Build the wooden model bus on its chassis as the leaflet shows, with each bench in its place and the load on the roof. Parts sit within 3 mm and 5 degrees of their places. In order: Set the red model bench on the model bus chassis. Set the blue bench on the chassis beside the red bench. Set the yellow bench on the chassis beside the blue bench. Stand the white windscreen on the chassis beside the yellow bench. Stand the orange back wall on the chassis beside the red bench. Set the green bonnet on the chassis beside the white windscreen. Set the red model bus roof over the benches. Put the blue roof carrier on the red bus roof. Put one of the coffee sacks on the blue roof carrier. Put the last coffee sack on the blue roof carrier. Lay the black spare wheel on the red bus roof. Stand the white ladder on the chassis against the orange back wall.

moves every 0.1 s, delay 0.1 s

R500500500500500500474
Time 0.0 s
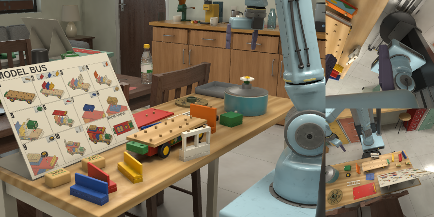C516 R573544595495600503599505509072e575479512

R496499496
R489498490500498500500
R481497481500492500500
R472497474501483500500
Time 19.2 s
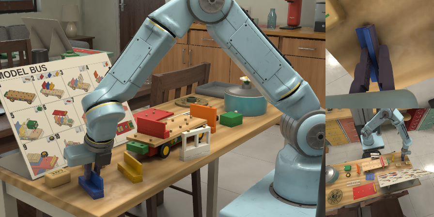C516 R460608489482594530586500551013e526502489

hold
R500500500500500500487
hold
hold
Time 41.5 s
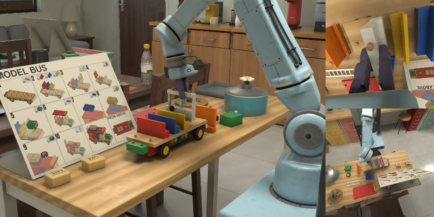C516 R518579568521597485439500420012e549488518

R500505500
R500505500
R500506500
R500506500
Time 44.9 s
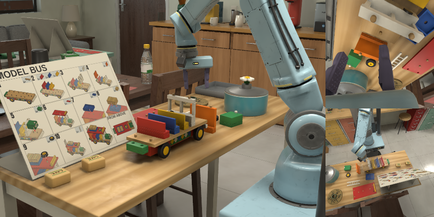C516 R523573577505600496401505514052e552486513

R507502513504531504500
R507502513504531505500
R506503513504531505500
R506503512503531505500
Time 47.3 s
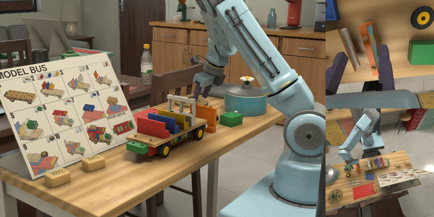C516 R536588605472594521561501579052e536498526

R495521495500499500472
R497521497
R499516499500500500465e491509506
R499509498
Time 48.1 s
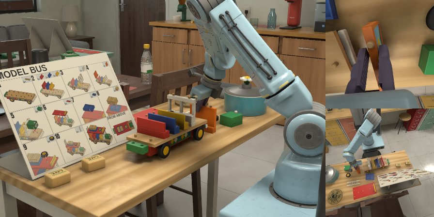C516 R534598602472594521561501579017e532502527

R500500500500500500483
hold
hold
hold
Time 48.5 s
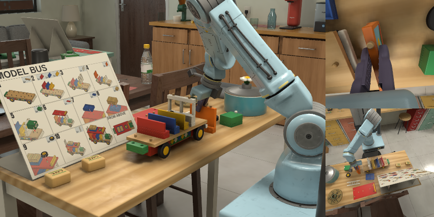C516 R534598602472594521561501579011e532502527

hold
hold
hold
hold
R500490500
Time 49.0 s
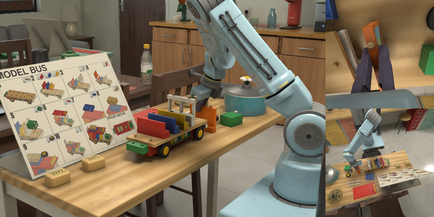C516 R534598602472594521561501579011e532502527

R500479499
R498465497
R497456495
R493450490
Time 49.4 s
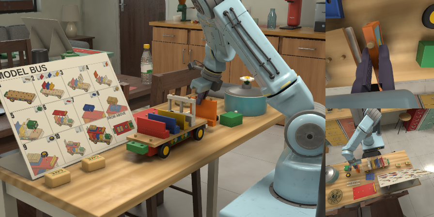C516 R534587601472594521561500579011e537496520

R489449485500499500500
R485452479500493500500
R482457474500485500500
R480465472500477500500
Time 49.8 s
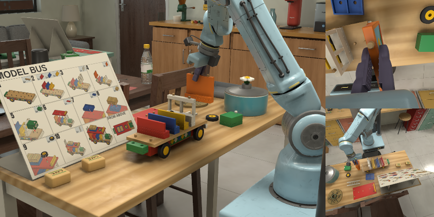C516 R529565593471594519555500584011e547487506

R480473471500471499500
R481479472500468499500
R481483473499467500500
R482487474499468500500
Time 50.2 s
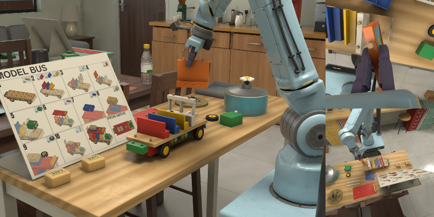C516 R520554581466594506515499599011e560482503

R483490474500467500500
R484492474500467500500
R484494476499468500500
R485496477499469500500
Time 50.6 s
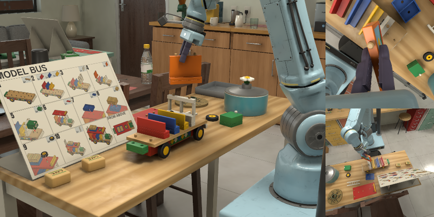C516 R514550571467594491472500596011e565481504

R486497477500468500500
R487498477500468500500
R486499477500468500500
R487501478500469499500
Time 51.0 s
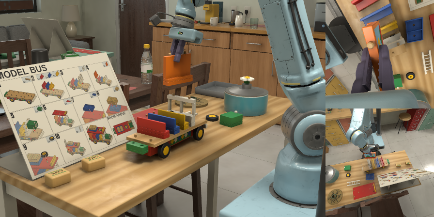C516 R508548560477594475427500568011e562481506

R487502478500468499500
R487504478500468500500
R488505479500468500500
R488507480500468500500e485505498
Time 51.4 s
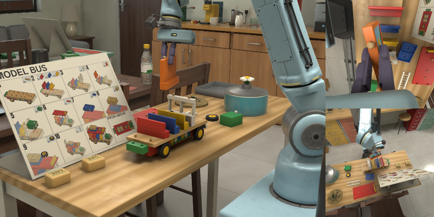C516 R503549551489594468406500533011e559482506

R488508480500468500500e484506497
R488511480500468499500
R489511481500468499500
R489514482500469500500
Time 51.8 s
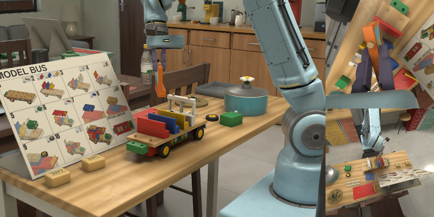C516 R498553542506594466401500485011e553485505

R489517482500469500500
R489521483500468500500
R489525484500470500500
R490533485500475500500
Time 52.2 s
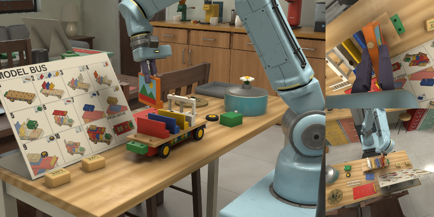C516 R493561535521594472419500441011e547488504

R491538488500482500500
R495533493500491500500
R498523497
R500512499
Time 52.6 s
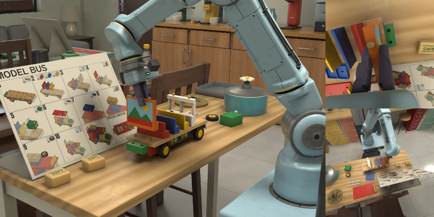C516 R490577529528594479439500420011e538492503

R500504500
hold
hold
R501501500500499500500
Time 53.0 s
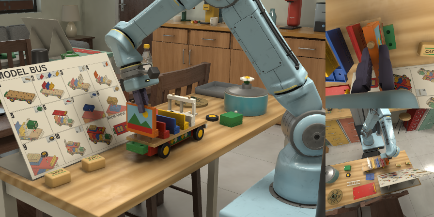C516 R489579529527594479439500421011e538493503

R502502499
R502504499500499500500
R501505499
R500505500
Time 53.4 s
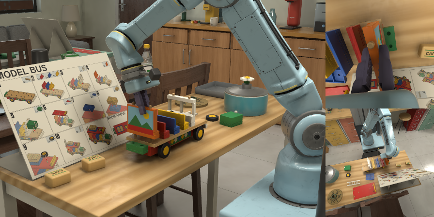C516 R490580529528594479440500420011e538492503

R500505500
R500506500
R500506500
R501505500e496502496
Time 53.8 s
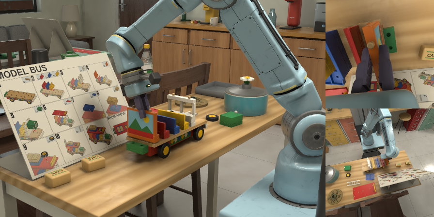C516 R490583529528594479440500420011e537493503

R501504500e496502496
R500500500e501500501
hold
hold
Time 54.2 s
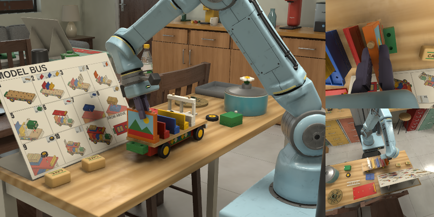C516 R490583529528594479440500420011e536494503

hold
hold
hold
R500500500500500500510
hold
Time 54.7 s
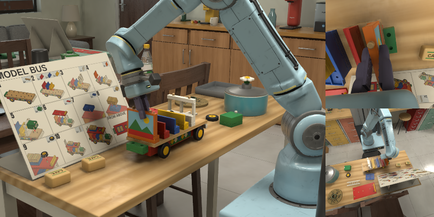C516 R490583529528594479440500420011e536494503

hold
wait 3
R500499499
R499497498
R499488498
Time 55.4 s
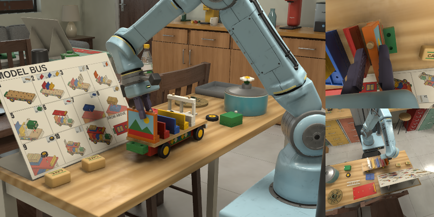C516 R490583529528594479440500420021e537493503

R500480500
R502478503501502500500
R505482507502506500540
R513486517503515501540
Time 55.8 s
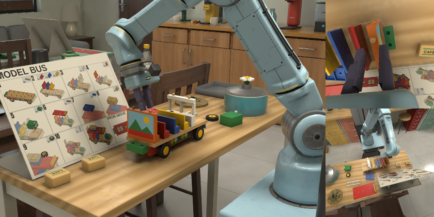C516 R490576529527594480439501421021e540491503

R521490528505523503540
R527493537505526503540
R531495541504528502540
R532497544504528502540
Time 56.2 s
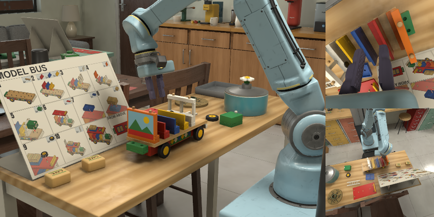C516 R498571540518596479419503442027e547487505

R533499544503527503532
R532501542502525502500
R532503543501525502500e502501514
R532505543500525502500
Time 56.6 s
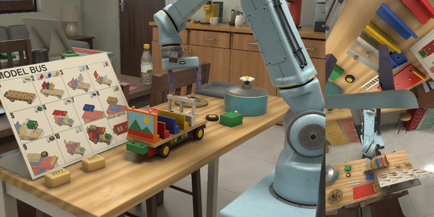C516 R514570561505597478401501484071e553486512

R532506544500525502500
R532508544499524502500
R532510543499523502500
R532512543498522502500
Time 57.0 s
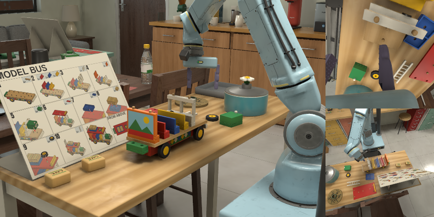C516 R528574581493597477402498521071e551489523

R531514541498522501500
R531517541497521501500
R530520540497519502500e493522540
R529524540497518502500
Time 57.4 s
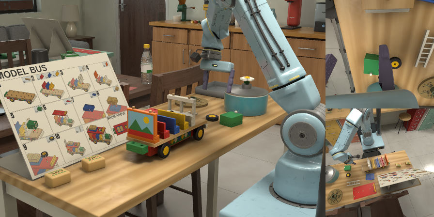C516 R539579597485596477412498548071e550494535

R527527537497517501500
R525530533497514501500
R522532529497511501500
R516526521499506500500
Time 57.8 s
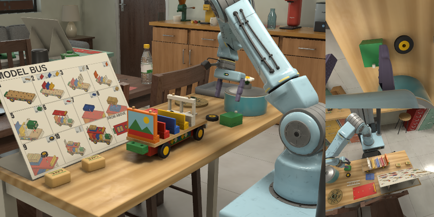C516 R552591613477594477427499569071e549506554

R510518512500502500500
R504509505
R501503502
R500500500
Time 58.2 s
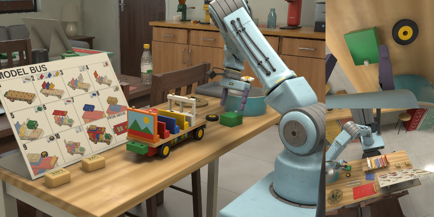C516 R556600620475594476431500573071e550512562

hold
R500501500
R502505499500501500500
R503511499500501500495
R502519499
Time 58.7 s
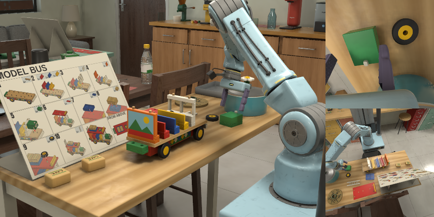C516 R557601619475594477432500573071e550513563

R500523500
R500520500
R501515500500500500492
R501508499
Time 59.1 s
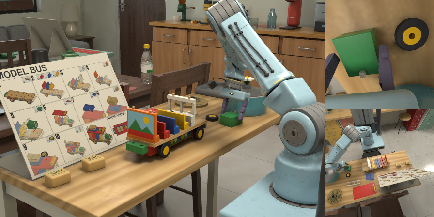C516 R557609619475594477432500573066e549517566

R502503498
R501500498
hold
hold
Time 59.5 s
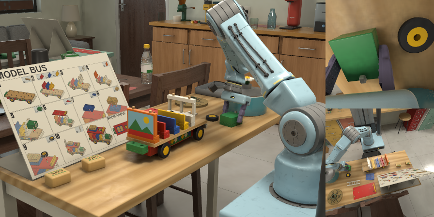C516 R558611619475594477432500573058e549518566

R500500500500500500460
R500500500500500500460
R500500500500500500460
R500500500500500500490
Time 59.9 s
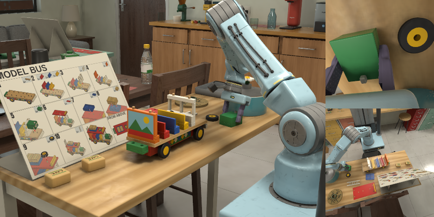C516 R558611619475594477432500573053e549518566

R500500500500500500490
R500500500500500500490
hold
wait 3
R500492500
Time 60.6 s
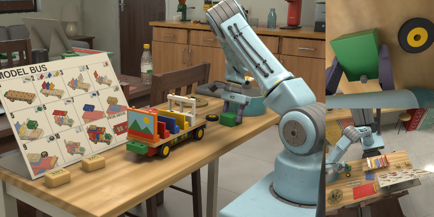C516 R558611619475594477432500573053e549518566

R499482498
R492473493500499500500e497485484
R484468486500498500500
R474470477500496500500
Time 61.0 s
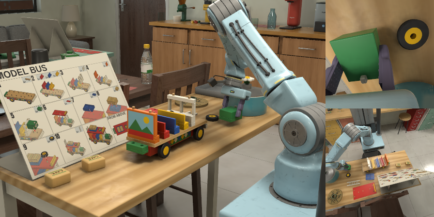C516 R556603617475594477431500573053e548511560

R467474471500496500500
R463481469499496500500
R462485467499495500500
R460488465500495500500
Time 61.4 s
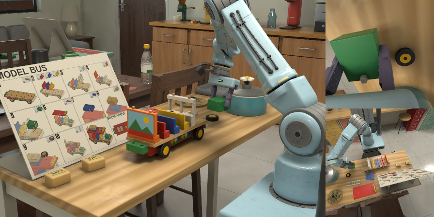C516 R541592604476594475427500568053e544502544

R461492466500495500500e487490467
R462496468499495500500
R464500469499496500500
R475504478500497500500
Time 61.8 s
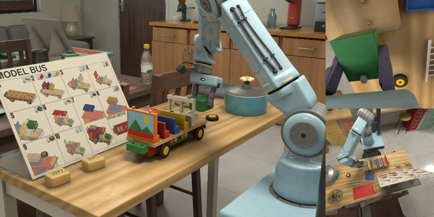C516 R524589589479594473422500563053e539499532

R484507486500498500500
R493505495500499500500
hold
hold
